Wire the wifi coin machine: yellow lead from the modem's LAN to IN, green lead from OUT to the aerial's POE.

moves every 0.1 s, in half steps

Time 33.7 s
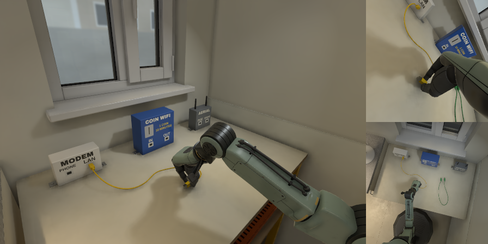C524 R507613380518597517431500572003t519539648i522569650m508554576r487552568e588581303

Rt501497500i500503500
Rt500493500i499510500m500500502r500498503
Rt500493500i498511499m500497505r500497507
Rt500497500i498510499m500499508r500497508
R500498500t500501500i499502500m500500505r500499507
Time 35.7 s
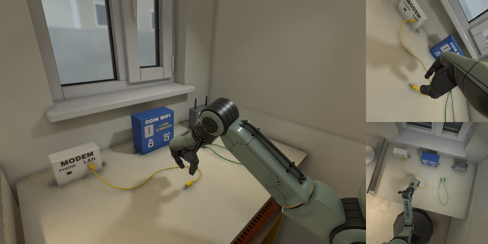C524 R504597377516597516430500572012t520534648i520578650m508552589r487549579e583581306

R526514502485498520500
R530516501481498525500
R530514501479498529500
R526512502477500530500
R521512502476500529500
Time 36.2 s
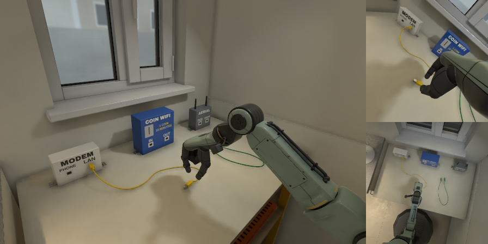C524 R511601376491600498430496571012t520534648i520578650m508552589r487549579e592581300

R515516504475498527500
R512518506475498527500
R515518511475498527500
R520516515474498525500
R525514522474496525500
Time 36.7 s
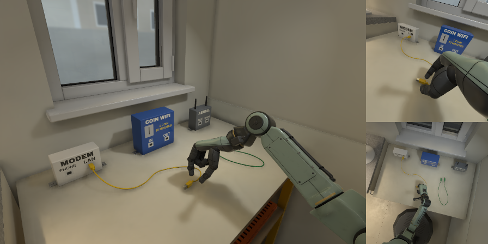C524 R514605377467590473429495571012t520534648i520578650m508552589r487549579e592581299

R525512529473496524500
R522508536472494522500
R517504542472492519500
R512502542474492515500
R507500539477494513500
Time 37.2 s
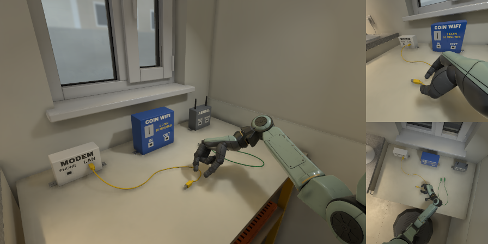C524 R519606386452572449426498567012t520534648i521578650m508552589r487549579e589580314

R503498529482496510500
R501498519488498504500
hold
R501498502500500500500
hold
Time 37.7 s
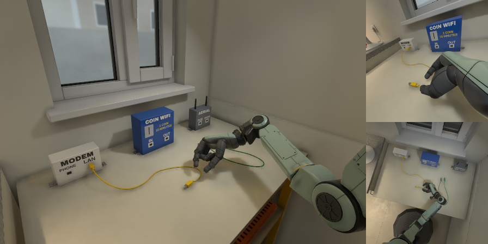C524 R519606391450564442424500566012t520534648i521578650m508552589r487549579e588579322

R500500500
hold
hold
R493504493
R485506486
R474510477
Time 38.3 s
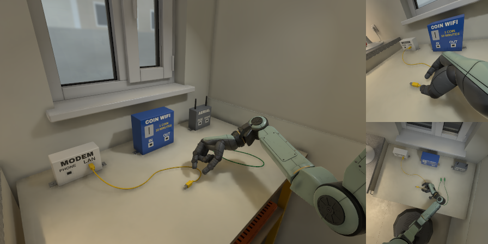C524 R517607389450564442424500566012t520534648i521578650m508552589r487549579e588579321

R467514470502500499500
R467520467502498499500
R469524470
R476524480500500500500
R486522487
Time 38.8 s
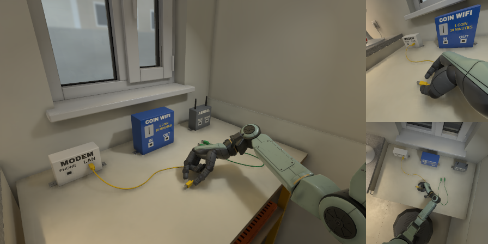C524 R509613381451565442424501565012t520534648i521578650m508552589r487549579e587580316

R493516493
R497510495
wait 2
Rt499501500
Rt499504500i500497500
hold
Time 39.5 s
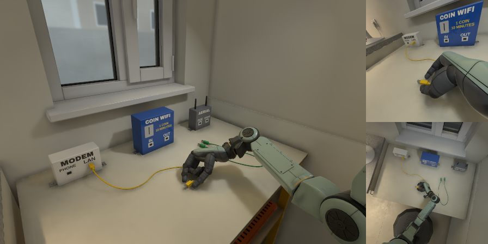C524 R508614381451565442424501565011t520535648i521578650m508552589r487549579e587580315

Rt499504500i500496500
Rt499504500i500496500
Rt499504500i500496500
Rt499504500i500496500
Rt499505500i500496500
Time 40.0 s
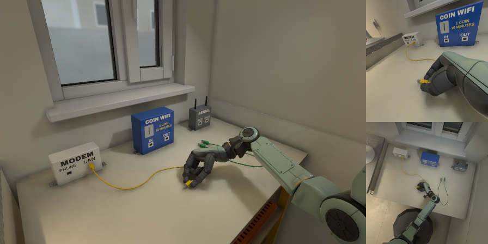C524 R509614380451565442424501565002t521540649i521571650m508552589r487549579e587580315

Rt499500500i500498500
Rt499506498i501495498m500500499r500500499
Rt500512496i502489496m500500496r500500496
Rt500510496i501492497
Rt500507498i501494498m500500496r500500496
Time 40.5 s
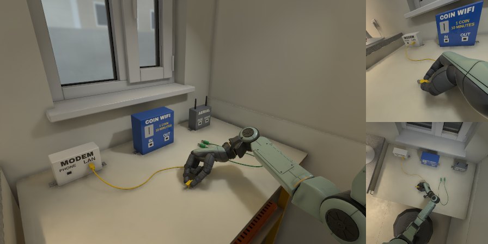C524 R508614381451565442424501565000t520542648i522569650m508553586r487549576e587580315

R500496500m500500496r500500497
R500492500m500500496r500500497
R500484500m500500496r500501497
R500476500
R500472500m500500496r500501497
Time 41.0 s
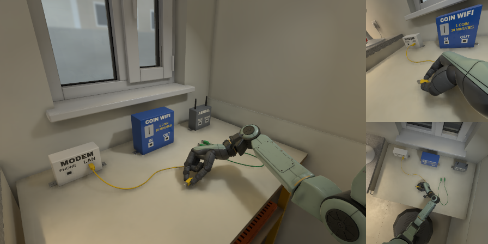C524 R508611381451565442424500565000t520542648i522570650m508553580r487550571e587580314

R500474500
R500480500m500501497r500501497
R500486500
hold
R500498500
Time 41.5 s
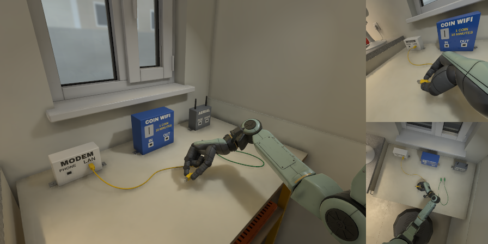C524 R508606381451565442424501565001t520542648i522570650m508554576r487551568e587580315

hold
hold
R500500500497502499500
R499498498493506500500
R499498496488512501500
R500498493484518501500
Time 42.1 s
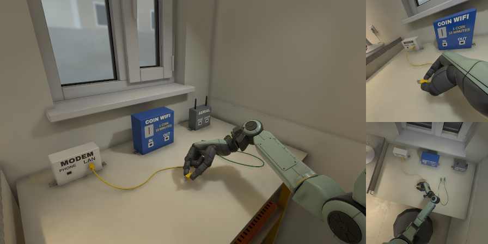C524 R508606380447561441428505570001t520542648i522570650m508554576r487551568e588580313

R500496493480522502500
R498494494475524503500
R498494497473526504500
R498496497475526505500t502508498i501493498m500500499r500501500
R498494501475526505500t502507498i501494498
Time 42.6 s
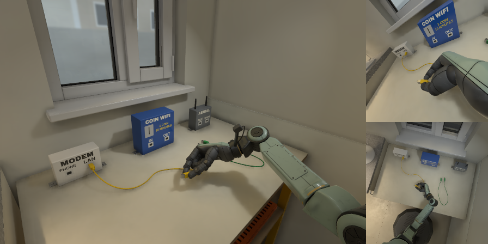C524 R507604379433546442444519581001t520542648i522570650m508554576r487551567e590581306

R501494504475526505500
R500492510475524505500
R497494514472522505500
R495494518472524502500
R495494521471522501500
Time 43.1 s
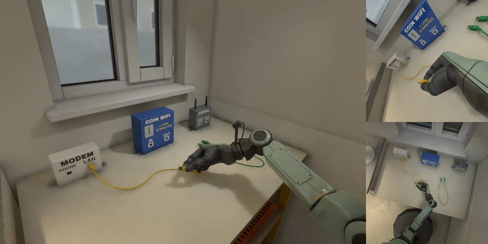C524 R506601383417528451464542584000t521542648i522570650m508554576r487552568e591581302

R493492525471522501500t501507498i501493498
R491492528472522498500t501509497i501491497
R489494530471520496500t501511497i501489497
R489494530471518496500t502512496i502487496
R487494531471518496500t502514495i502486495
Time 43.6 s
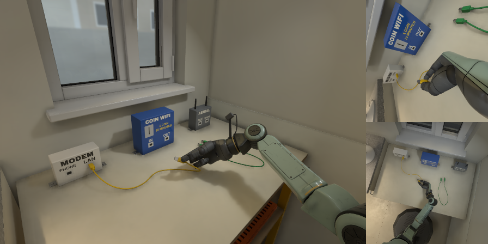C524 R503599391409517462481565573000t521543648i521570650m508554575r487552568e589581307

R487496534469520494500t502516495i503484494
R485496535469520494500
R484498533469518497500
R483500531469518497500
R483502531471520496500
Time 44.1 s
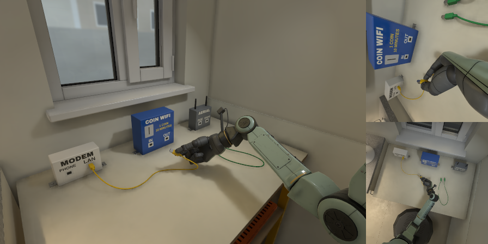C524 R498598401404510475495585553000t521543648i522569650m508554575r487552568e586580315

R481504533471520496500
R480508531469518497500
R479510529469518497500
R476510529469520497500
R475512527472520498500
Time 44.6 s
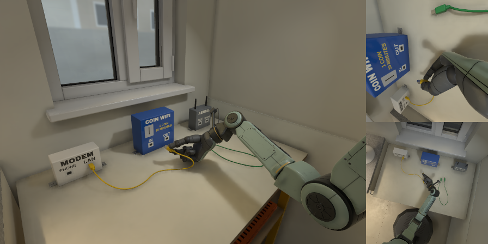C524 R492600410401507491504597525000t521543648i522569650m508554575r487552568e582578324

R472514527472520498500
R470514523471522496500
R470514523471522496500
R469514522473520497500
R470516521475518495500
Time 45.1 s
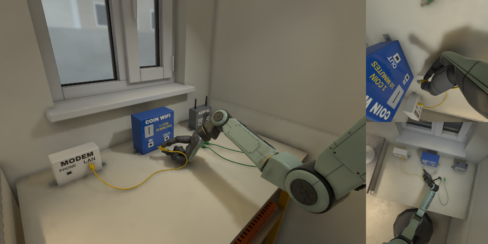C524 R483605418401509508509600496000t521543648i522569650m508554575r487552568e576575332

R474514518482516495500
R478510518488512496500
R486506512t502513496i501487495
R493502507497502499500t502507498i501492497
Rt502506498i501494498
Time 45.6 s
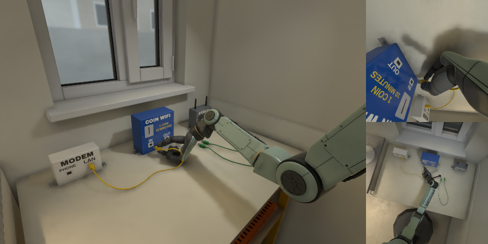C524 R479607422402512515510599487000t521543648i522570650m508554575r487552568e572572337

hold
R500500500t501506498
hold
R498500501
R493500505502498499500
R488502511504498499500
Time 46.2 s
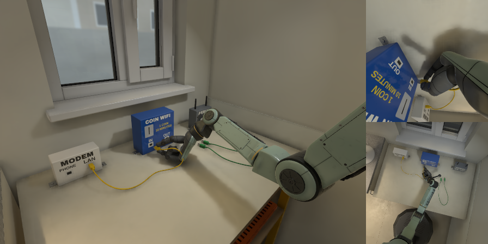C524 R478607422402512514511599488001t522542648i522570650m508554575r487552568e571572338

R484502516504500499500
R483502517504500499500
R487500514
R492500510
R494500509
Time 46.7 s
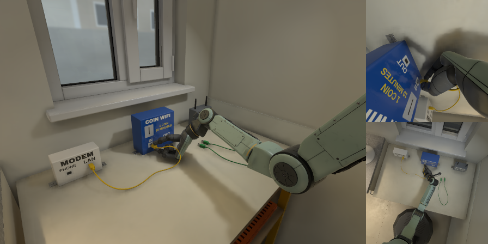C524 R474607426402512514511599491001t521542648i522570650m508554575r487552568e569570341

R493500507
R493500507
R493500507t501508498i501492497
Rt502510498i502490497
Rt500512496i502488496
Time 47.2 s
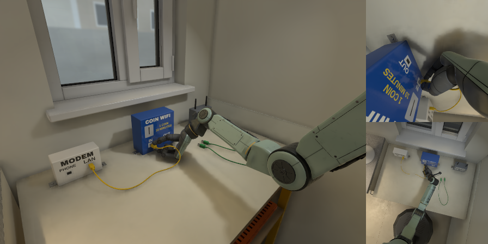C524 R474608427402512514511599491000t520543648i522570650m508554575r487552568e568569343

R495498503t501513496i502487496
Rt501515495i502485495
Rt502519493i503480492
R493498505t503527489i505472488m500500501
R490498507t503528488i505471487
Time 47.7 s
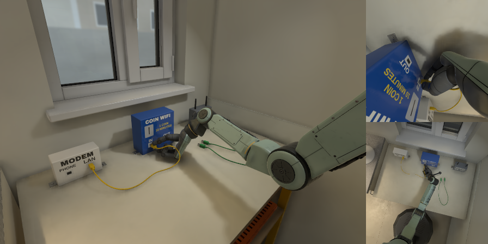C524 R473608427402512514511599490000t519545647i522570650m508554576r487552568e568569343

R488496511
R485492513i504471487
R480492516m500500499
R476492519
R477490516
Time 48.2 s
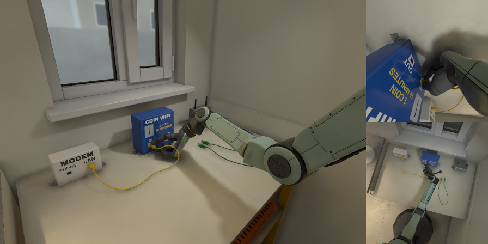C524 R472608429402513514511599490000t517546647i521571650m508554576r487552568e566567345

R480490514
hold
hold
hold
R492498506
R500500500t505519493i504476491
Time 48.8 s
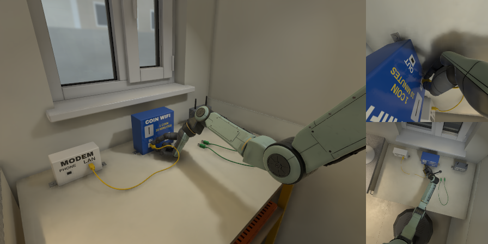C524 R472607429402513514511599490000t517547646i521572650m508554575r487552568e566567345

R500500500t501507498i501492498
Rt499500500i500501500
R497500499
R497500499t500500499i500501499
Rt500500499
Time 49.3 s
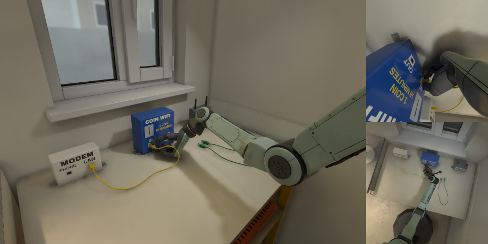C524 R472607429402512514511599491000t516545647i521574650m508554575r487552568e566568345

R500500500t500500499i500501500
R509500499500502500500
R517500496500506500500
R523498494500508500500
R525496495500508500500t500498500i500502500
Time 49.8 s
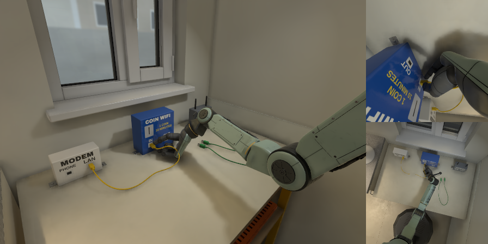C524 R475607428402512518511599490001t516544646i521575650m508554575r487552568e568570342

R522490497500508500500t501493501i499503500m500500502r500498505
R517482496500508500500t502492502m500499508r500497508
R515466497500508500500m500499506r500497508
R515454497500508500500t502497502m500499509r500499506
R512452496500508500500t501498501r500500504
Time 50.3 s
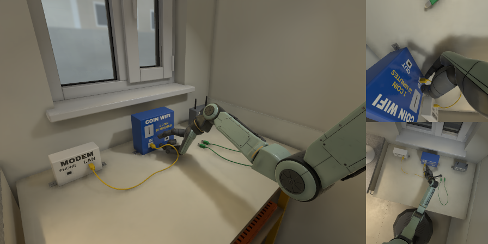C524 R480600428404513526510599489010t518536648i520578650m508552583r487548577e572572337

R509460496500506500500m499500506
R504478499t501499500
Rr500500501
hold
R500500500
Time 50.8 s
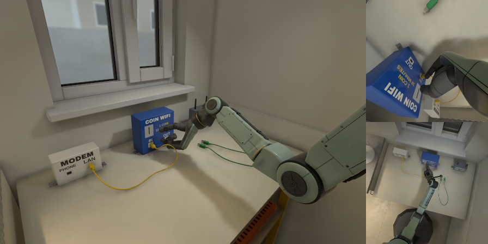C524 R482595428405513528510599489012t519534649i520578650m508552589r487548580e572573336

hold
R502500499
R506502501503500498500
R514502503508498494500
R524504503515494490500
R532508504520492486500
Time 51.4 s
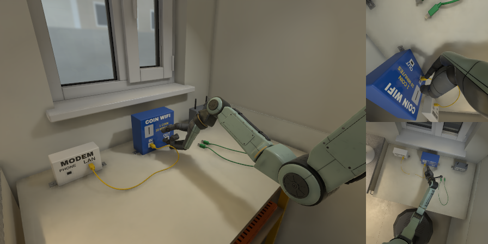C524 R484595428405514527513599494012t520534649i520578650m508552589r487548580e573573335

R540508509522490482500
R545510508525490480500
R547510509527490479500
R546508507527488479500
R545506508525488480500
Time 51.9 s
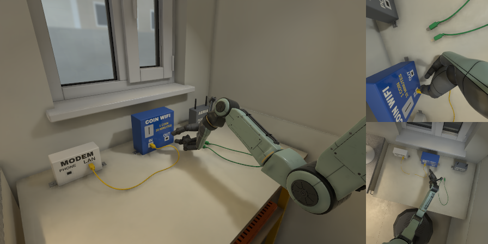C524 R497598430406527522532592522012t520534649i520578650m508552589r487548580e577575331

R545510508525490480500
R545508508528490481500
R543508506528490481500
R545508505528490481500
R545508505528490481500
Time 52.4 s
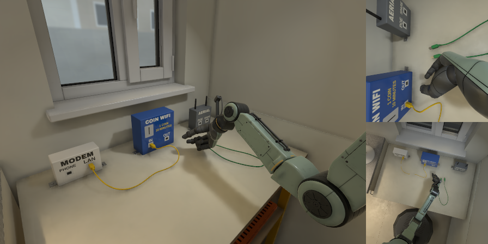C524 R510601432410539521544576548012t520534649i520578650m508552589r487548580e581578325

R544506504525492480500
R544506504525492480500
R544506504527490479500
R544506504527490479500
R542506505527492479500
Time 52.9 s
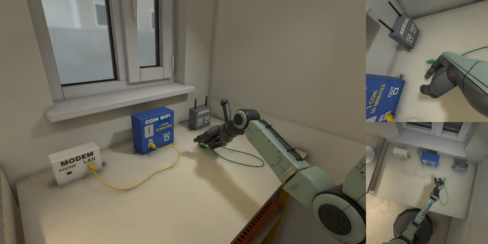C524 R523603433417551523551551569012t520534649i520578650m508552589r487548580e585580317

R541506503527492479500
R543506502527492479500
R542504500527492479500
R540504499527492479500
R539504497525492480500
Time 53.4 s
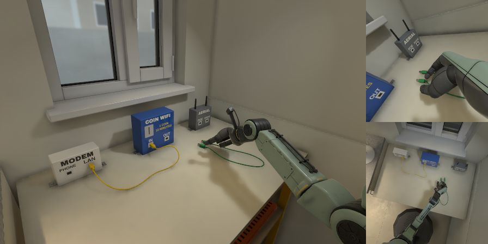C524 R534605434426560530552524582012t520534649i520578650m508552589r487548580e589581308

R534504496522494482500
R527502496519496485500
R519500499514498488500
R512502499507498493500
R504502499
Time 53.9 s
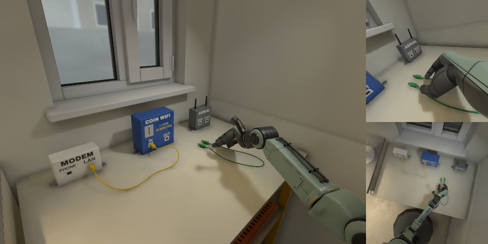C524 R542606434434565537550501587012t520534649i520578650m508552589r487548580e591581302

hold
hold
R491502504
R482504510
R471506518500502500500
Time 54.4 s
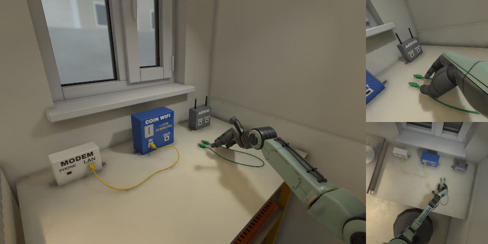C524 R540607435434565537550501587012t520534649i520578650m508552589r487548580e591581303

R463512523
R458518524499502498500
R463522523
R473522517502502499500
R484520509
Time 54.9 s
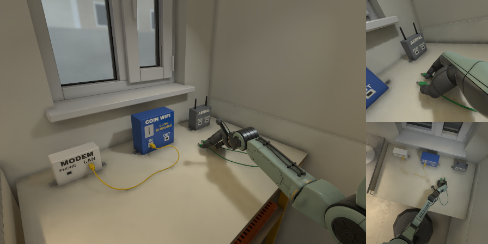C524 R530612441435565539551500586012t520534649i520578650m508552589r487548580e587580311

R492516506
R495510503
R498506501
hold
hold
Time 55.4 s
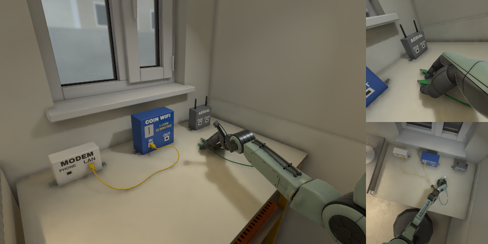C524 R529614442435565539551500586012t520534649i520578650m508552589r487548580e586580312

R500502500498500501500t500504500i501496500
Rt500505500i501494500
Rt500505500i501494500
Rt500505500i500494500
Rt500504500i500494500
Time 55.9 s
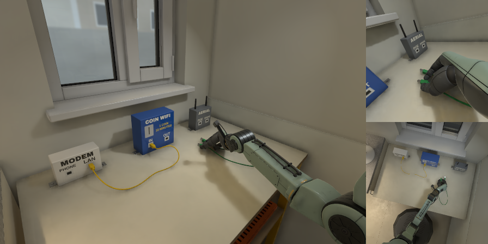C524 R529614442435566539551500586002t520541649i521571651m508552589r487548580e586580313

Rt500505500i501494500
Rt500507498i501492498m500500499r500500499
Rt501515496i503484495m501500496r500500496
Rt502521493i504479492
Rm500500496r500500496
